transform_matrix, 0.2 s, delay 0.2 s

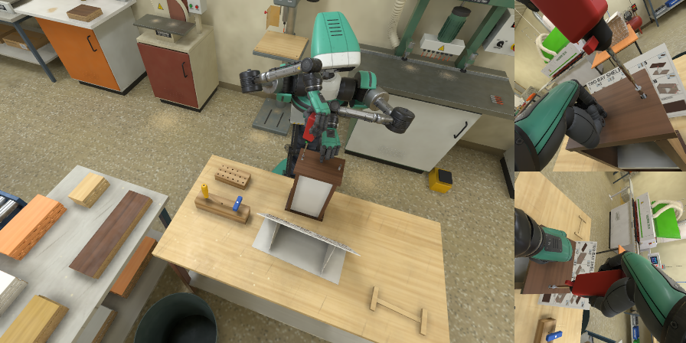R 511 -93 524, 30 -27 -92, 65 76 -1, 36, tips 15 23 124, 21 73 125, 2 74 126, -12 64 122, -28 65 109. L 513 -14 351, 33 0 -94, -94 -5 -33, 0, tips 21 -44 80, 17 -49 125, 6 -43 74, -10 -40 66, -22 -39 60. Base. Camera 1261 -233 1209, -60 -5 -80, -12 99 3
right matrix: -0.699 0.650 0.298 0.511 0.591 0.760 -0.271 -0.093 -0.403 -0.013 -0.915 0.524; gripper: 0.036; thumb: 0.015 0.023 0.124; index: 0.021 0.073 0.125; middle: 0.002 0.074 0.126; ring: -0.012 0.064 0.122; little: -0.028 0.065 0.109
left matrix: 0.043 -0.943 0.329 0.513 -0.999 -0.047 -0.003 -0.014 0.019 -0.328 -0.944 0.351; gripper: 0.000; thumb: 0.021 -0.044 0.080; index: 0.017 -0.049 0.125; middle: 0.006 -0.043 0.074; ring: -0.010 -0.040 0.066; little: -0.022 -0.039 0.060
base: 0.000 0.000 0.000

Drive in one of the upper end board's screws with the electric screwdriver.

right matrix: -0.696 0.659 0.287 0.516 0.596 0.752 -0.281 -0.094 -0.401 -0.024 -0.916 0.516; gripper: 0.021; thumb: 0.029 0.073 0.097; index: 0.020 0.038 0.113; middle: 0.004 0.051 0.117; ring: -0.012 0.060 0.120; little: -0.028 0.066 0.109
left matrix: 0.044 -0.953 0.300 0.518 -0.999 -0.043 0.009 -0.014 0.004 -0.300 -0.954 0.333; thumb: 0.022 -0.045 0.081; index: 0.016 -0.057 0.126; little: -0.023 -0.038 0.060
